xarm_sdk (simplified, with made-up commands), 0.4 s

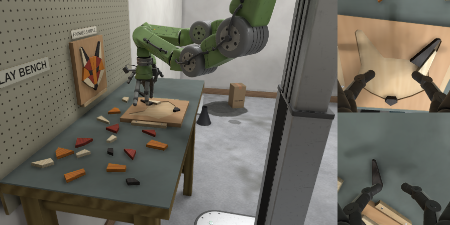R 537 -359 59, -1 0 -100, -68 -73 0, 126, tips 18 -101 130, 18 103 128, -18 21 146, -18 -29 147. L 470 -105 64, 1 -1 -100, 10 -100 1, 126, tips 18 101 130, 18 -104 128, -18 -41 147, -18 41 147. Base. Camera 142 895 449, 20 -90 -39, -98 -22 0
right.set_servo_cartesian([536.6, -358.7, 59.1, 179.7, 0.3, -43.1])
right.set_gripper_position(850)
right.move_thumb(18.5, -100.6, 129.7)
right.move_index(18.4, 102.6, 128.3)
right.move_middle(-18.4, 20.8, 146.4)
right.move_ring(-18.4, -29.2, 146.6)
left.set_servo_cartesian([469.9, -105.2, 64.1, 179.6, -0.7, 5.5])
left.set_gripper_position(850)
left.move_thumb(18.4, 100.9, 129.6)
left.move_index(18.4, -103.6, 128.2)
left.move_middle(-18.4, -41.2, 146.6)
left.move_ring(-18.4, 41.2, 146.5)
base.move(0.0, 0.0, 0.0)

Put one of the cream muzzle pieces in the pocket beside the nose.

right.set_servo_cartesian([564.5, -323.7, 55.9, 180.0, 0.1, -43.0])
right.move_thumb(18.4, -98.6, 130.7)
right.move_index(18.4, 103.2, 127.6)
right.move_middle(-18.4, 20.9, 146.3)
right.move_ring(-18.4, -29.7, 147.2)
left.set_servo_cartesian([490.3, 31.0, 64.3, 180.1, -0.1, 38.8])
left.move_thumb(18.4, 100.0, 130.2)
left.move_index(18.4, -103.5, 128.4)
left.move_middle(-18.4, -41.1, 146.2)
left.move_ring(-18.4, 41.3, 146.1)
base.move(0.0, 0.1, 0.0)
